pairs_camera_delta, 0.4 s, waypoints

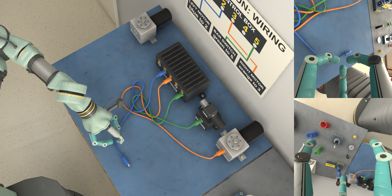R 92 448 869, 0 37 93, -39 -85 34, 142, tips 0 -82 147, 71 41 147, -71 41 147. L -99 135 1222, 50 63 59, 63 20 -75, 18, tips 0 17 132, 15 -9 132, -14 -8 132. Base. Camera 1256, 0 -37 -93

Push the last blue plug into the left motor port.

R: position x=+0 y=+0 z=+0 | L: position x=-2 y=+29 z=+15 rotation rx=+0.1 ry=+4.5 rz=+11.5 grip=+1 thumb thumb_x=+0 thumb_y=+0 thumb_z=+0 index index_x=-1 index_y=+0 index_z=+1 middle middle_x=+0 middle_y=+0 middle_z=+0
